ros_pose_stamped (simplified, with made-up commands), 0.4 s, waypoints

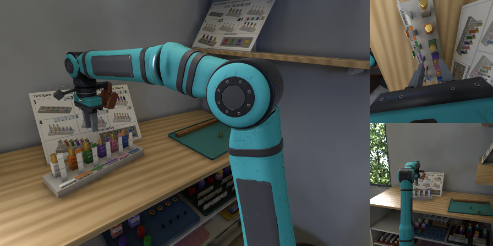R 651 422 178, 0 0 -100, 84 54 0, 36. Camera -93 339 488, 86 -34 -38, -35 -94 5
pose: {position: {x: 0.6511, y: 0.4220, z: 0.1776}, orientation: {x: 0.481, y: 0.877, z: -0.001, w: 0.001}}
gripper: {position: 0.0361}

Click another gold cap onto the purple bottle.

pose: {position: {x: 0.6763, y: 0.2470, z: 0.1804}, orientation: {x: 0.481, y: 0.877, z: -0.002, w: 0.000}}
